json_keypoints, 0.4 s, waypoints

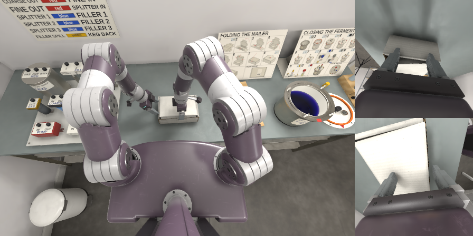R 392 -21 97, 0 -1 -100, -100 -5 0, 94. L 421 127 81, 3 -44 -90, 100 5 1, 70. Base. Head 0 66. Camera 0 1 867, 41 0 -91, 0 -100 0
{"right": {"points": [392.1, -19.5, 217.1, 448.4, -17.9, 96.9, 334.8, -23.3, 97.4]}, "left": {"points": [418.1, 179.2, 188.5, 466.5, 129.1, 80.9, 376.5, 124.8, 80.2]}, "base": [0.0, 0.0, 0.000], "head": [-0.001, 1.152]}

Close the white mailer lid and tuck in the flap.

{"right": {"points": [398.9, -20.1, 204.9, 446.8, -18.2, 81.0, 333.4, -23.8, 89.4]}, "left": {"points": [417.6, 177.6, 184.2, 466.4, 128.4, 76.4, 376.2, 124.1, 75.3]}, "base": [-0.1, 0.0, 0.000]}
